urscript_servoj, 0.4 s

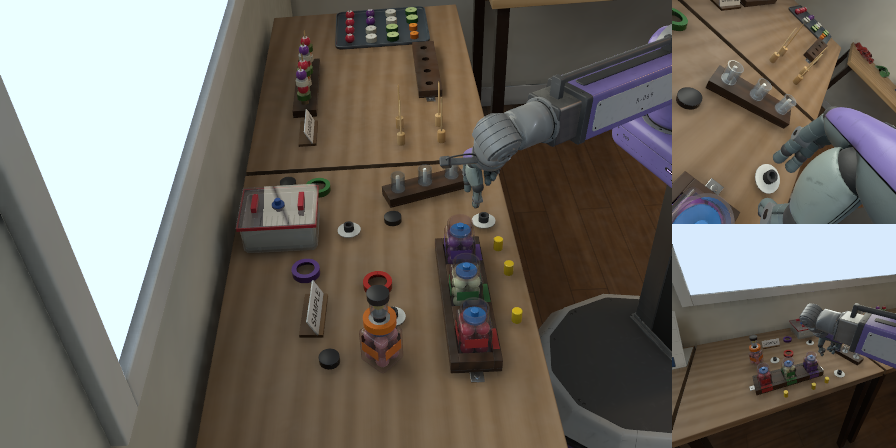R joints -12 94 34 -33 -110 113, 533 -3 134, 0 1 -100, -32 -95 -1, 36, tips 15 22 122, 23 73 123, 6 73 123, -8 31 78, -18 32 70. Torso joints 684. Base. Camera 1130 1054 1071, -21 -74 -64, -93 34 -9
servoj([-0.2022, 1.6335, 0.034, -0.5737, -1.9248, 1.9741])
rq_move(155)
set_thumb([0.015, 0.022, 0.122])
set_index([0.023, 0.073, 0.123])
set_middle([0.006, 0.073, 0.123])
set_ring([-0.008, 0.031, 0.078])
set_little([-0.018, 0.032, 0.070])
set_torso([0.684])
set_base([0.000, 0.000, 0.0000])

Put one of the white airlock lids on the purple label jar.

servoj([-0.1150, 1.5582, 0.018, -0.4994, -1.9818, 2.2209])
set_thumb([0.015, 0.021, 0.122])
set_index([0.023, 0.074, 0.123])
set_middle([0.006, 0.074, 0.123])
set_little([-0.018, 0.032, 0.071])
